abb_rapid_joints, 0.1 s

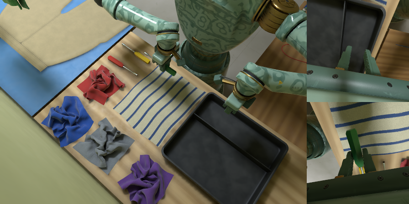R joints 100 15 -89 112 123 -111 43, 404 -2 88, -1 1 -100, 100 1 -1, 23. L joints 116 71 -94 127 136 -116 4, 415 308 150, -1 1 -100, -100 1 1, 30. Torso joints 214. Base. Camera 856 304 933, -32 -26 -91, -65 76 1
T_ROB_R: MoveAbsJ [100.2,14.6,-89.2,112.2,123.1,-110.6,42.8], vmax, fine, tool0;
T_ROB_R: g_MoveTo 22.6;
T_ROB_L: MoveAbsJ [115.8,71.4,-93.8,127.2,136.0,-115.6,4.0], vmax, fine, tool0;
T_ROB_L: g_MoveTo 29.9;
Set_torso [214.4];
Set_base [0.0,0.0,0.0];

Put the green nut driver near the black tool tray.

T_ROB_R: MoveAbsJ [98.9,8.2,-89.0,104.3,121.2,-110.4,41.8], vmax, fine, tool0;
T_ROB_R: g_MoveTo 7.0;
T_ROB_L: MoveAbsJ [115.8,71.5,-93.8,127.2,136.1,-115.6,4.0], vmax, fine, tool0;
Set_base [0.1,0.0,0.0];
